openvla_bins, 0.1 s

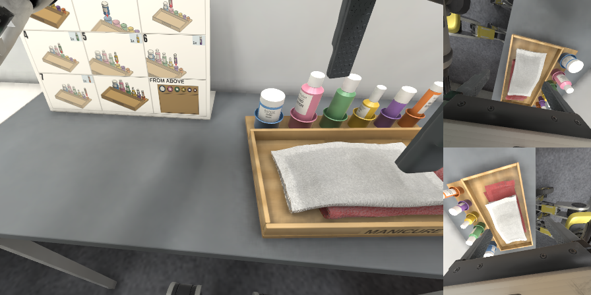R 324 -41 160, -13 68 72, 1 73 -68, 110. L 121 -40 158, 13 67 73, -1 -73 68, 110. Base. Head 6 47. Camera 302, 0 -68 -73

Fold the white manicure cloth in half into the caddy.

done
